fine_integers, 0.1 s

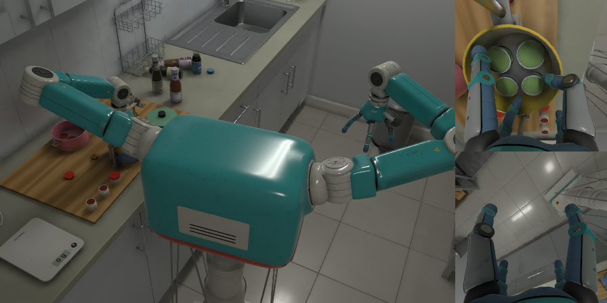R 361 -344 300, 0 -1 -100, 0 100 -1, 126, tips 0 -73 123, 72 0 123, 0 72 123, -72 0 123. L 282 484 125, 3 2 -100, 54 -84 0, 46, tips 0 31 123, 85 0 118, 0 -29 123, -76 0 122. Base. Camera -817 -242 1167, 72 22 -66, 31 -95 2
36137,-34375,29959,-9,31399,-80,12610,0,-7257,12321,7240,0,12327,0,7239,12328,-7240,0,12327,28217,48384,12489,-30021,-8824,-531,4643,0,3057,12285,8450,0,11788,0,-2926,12328,-7578,0,12153,0,0,0

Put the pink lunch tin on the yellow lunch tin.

36107,-34379,29969,-9,31402,-78,12610,0,-7253,12323,7235,0,12329,0,7235,12329,-7235,0,12329,28748,48634,16372,-30005,-8821,-532,4704,0,3004,12308,8950,0,11388,0,-2989,12323,-8678,0,11553,13,0,1
